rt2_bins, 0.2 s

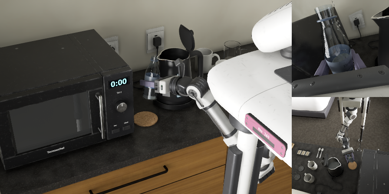R 804 86 168, 87 46 -20, 41 -88 -23, 53. Camera -622 772 1096, 76 -36 -53, -44 -90 -1

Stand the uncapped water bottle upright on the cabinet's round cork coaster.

0 127 139 111 112 115 140 145
